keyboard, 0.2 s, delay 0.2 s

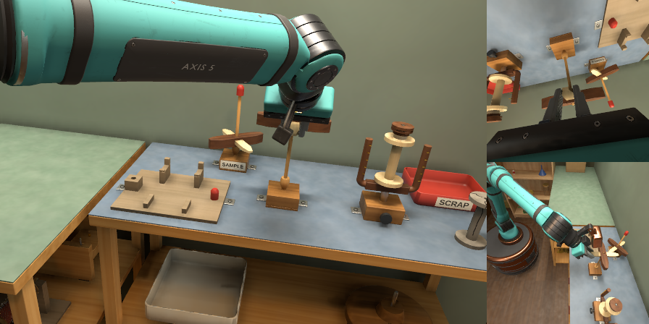R 117 258 708, 10 74 67, -99 1 14, 21. Camera 453, 3 43 90, 100 -8 0

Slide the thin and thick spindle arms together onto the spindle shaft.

> f33 x21
